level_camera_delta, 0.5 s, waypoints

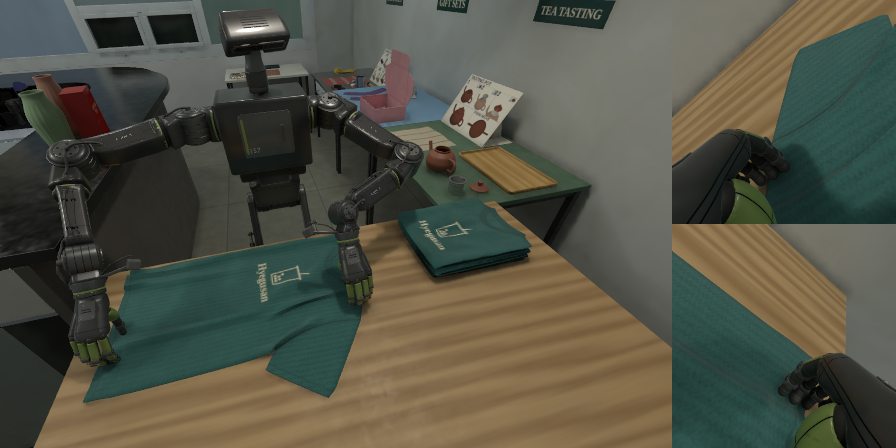R -550 672 387, 0 100 0, 25 0 -97, 58, tips 15 10 124, 21 83 126, 4 83 125, -13 84 122, -27 86 109. L 20 672 536, 1 100 0, -25 0 97, 58, tips 15 -10 124, 21 -83 125, 3 -84 126, -13 -84 121, -27 -86 109. Base. Camera 1488, -2 63 78, 100 3 0

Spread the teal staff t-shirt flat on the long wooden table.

R500505500500500500501t500499500m501501500r500500500l500500500 L501504501500500500501t500500500i500499500m500500500r500500500l500500500 B500500500
